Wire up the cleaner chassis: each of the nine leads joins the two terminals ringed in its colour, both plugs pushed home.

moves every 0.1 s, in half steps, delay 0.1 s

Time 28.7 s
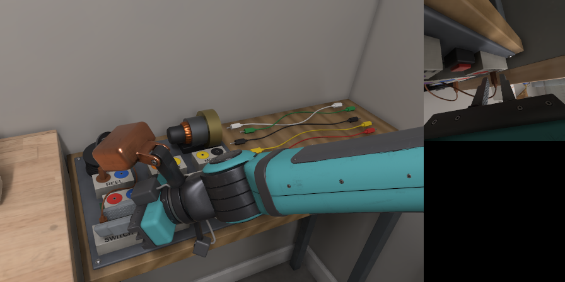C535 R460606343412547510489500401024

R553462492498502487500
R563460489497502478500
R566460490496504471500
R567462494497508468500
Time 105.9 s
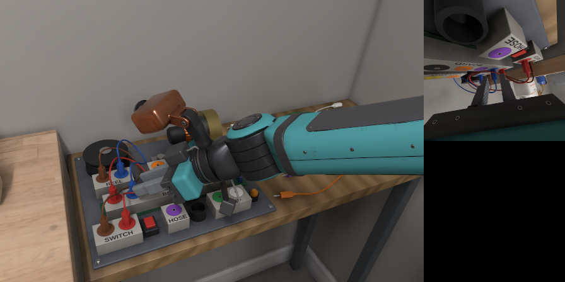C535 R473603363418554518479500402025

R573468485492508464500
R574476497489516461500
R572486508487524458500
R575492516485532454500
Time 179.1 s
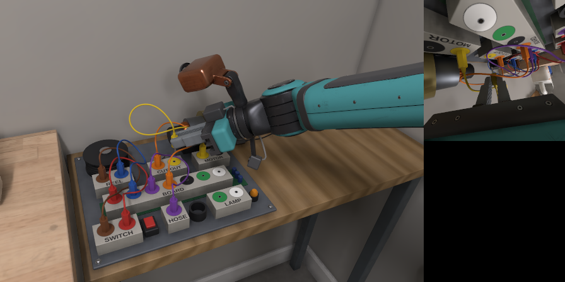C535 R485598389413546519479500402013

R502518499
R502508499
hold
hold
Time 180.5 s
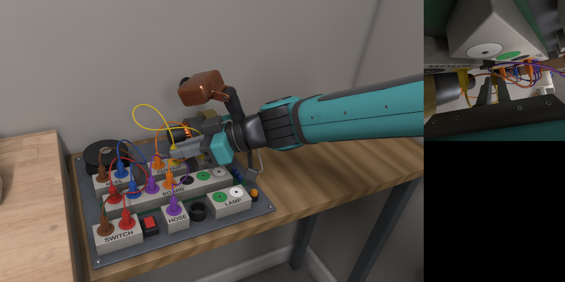C535 R485604389413545519479500402013

hold
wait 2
R502512499
R502520499
R502528499
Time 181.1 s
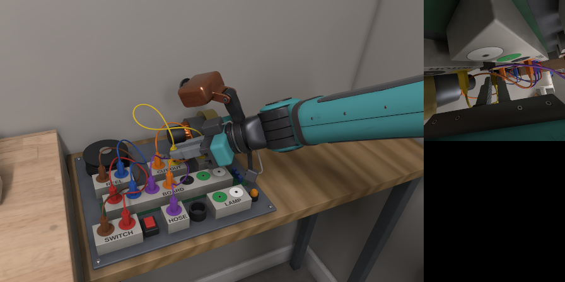C535 R485605389413545519479500402013

R502528499
hold
hold
R499510498
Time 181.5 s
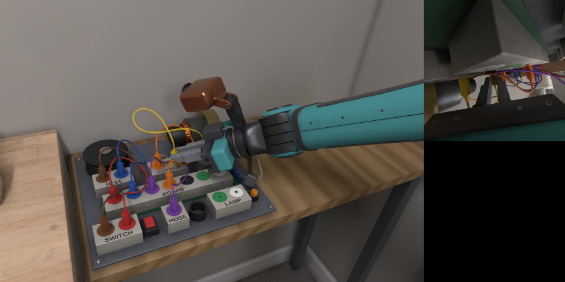C535 R485607389412544519479500402013

R499500498
R499496498
R499492498
hold
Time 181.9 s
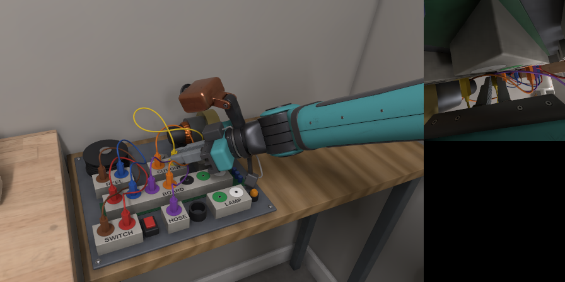C535 R485607389413545519479500402013

hold
hold
R500492500501500502511
hold
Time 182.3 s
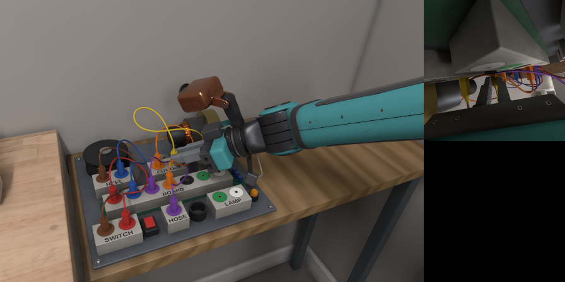C535 R485607389413546519479500402013

hold
hold
R509492496
R524480493499502498500
R545470488496506488500
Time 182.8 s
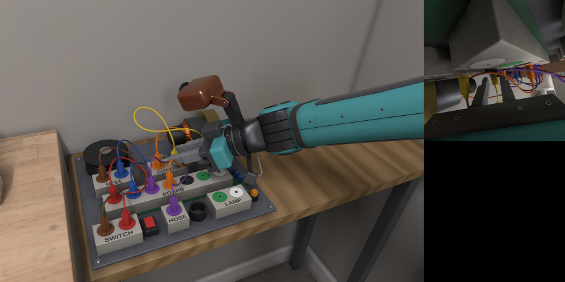C535 R485607389413545519479501402024

R563462485491516474500
R572462483489524461500
R564468486486530456500
R553478492483532456500
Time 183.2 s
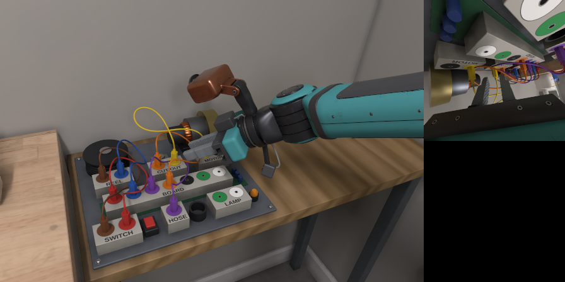C535 R494601387421557523472499404024

R543486499482534457500
R539492507480538458500
R538492512479542461500
R538494519475548461500
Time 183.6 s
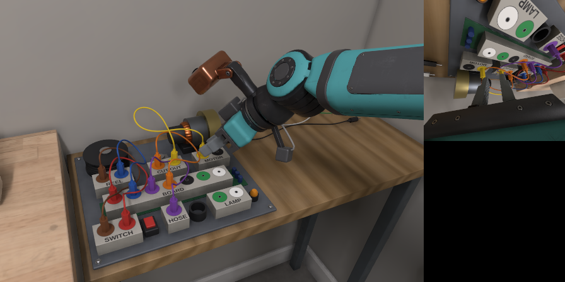C535 R502599386444578529453499412024

R539494527473556463500
R538496532469562463500
R535496536467566467500
R535498539463566472500
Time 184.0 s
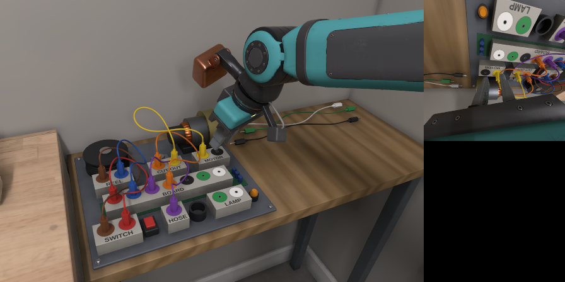C535 R509598391476593527424500434024

R535498542462568478500
R533498543460568482500
R531498544459568487500
R530500542459568490500
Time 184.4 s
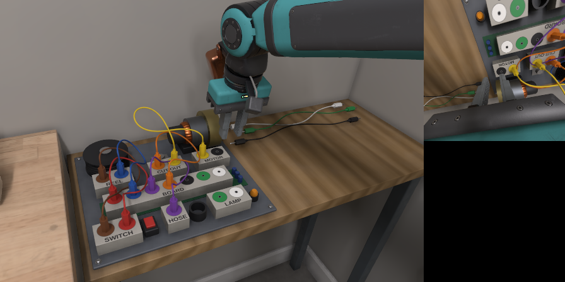C535 R515597399497599510404500470024

R530500542459568495500
R529500541460568499500
R527500542462570505500
R526502540464570508500
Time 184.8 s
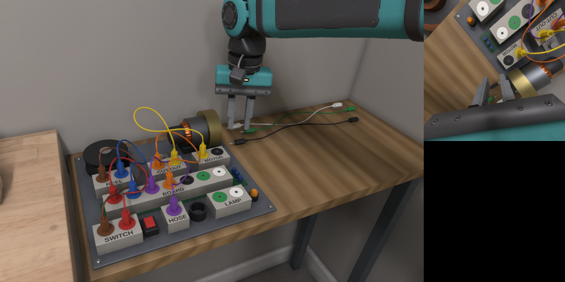C535 R519598406499599489400500507024

R526504540468572510500
R524506537472572512500
R523506535476574515500
R519510531480574517500
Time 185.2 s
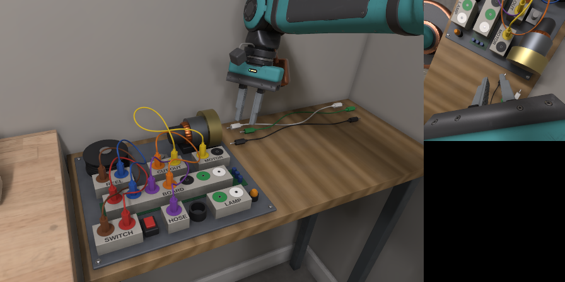C535 R524599413485595472413500549024

R519514526484574516500
R516520523489570515500
R514526520492562513500
R510530515497548510500
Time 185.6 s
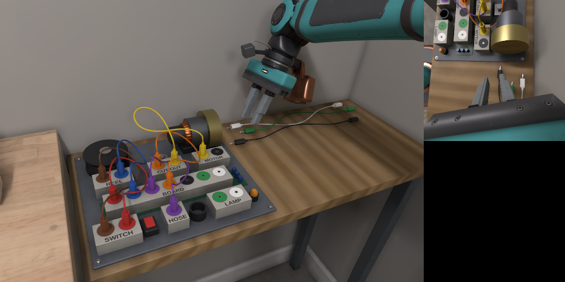C535 R527602419461589475447500585024

R506532508499530506500
R502524503500514503500
R501512502
hold
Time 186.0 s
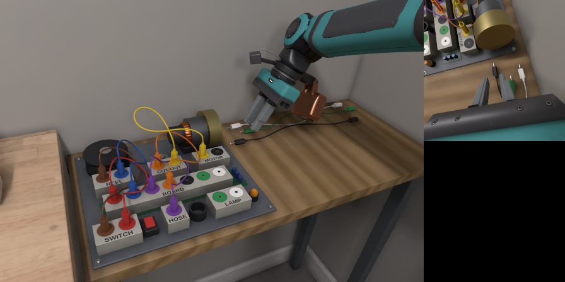C535 R528607421454587482463500593024

hold
hold
R491510494
R483526493
R476540490
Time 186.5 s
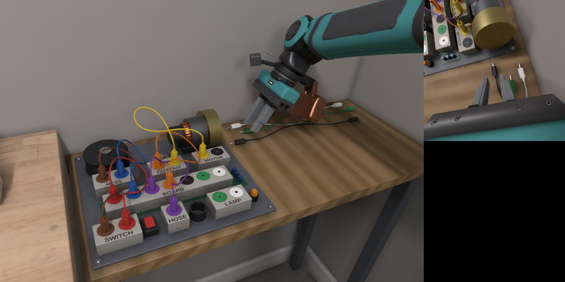C535 R528608421454587482463500593024

R476542490
R483532490
R490522493
R497510495
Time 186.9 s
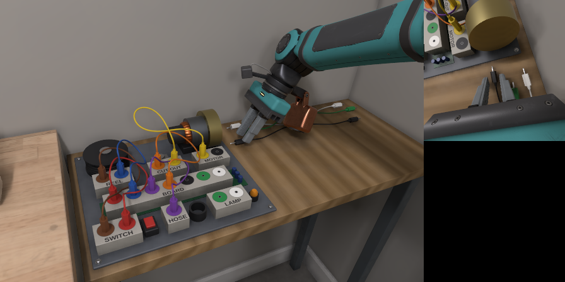C535 R524615419454587482463500593024

hold
hold
R499496498500502500476
hold
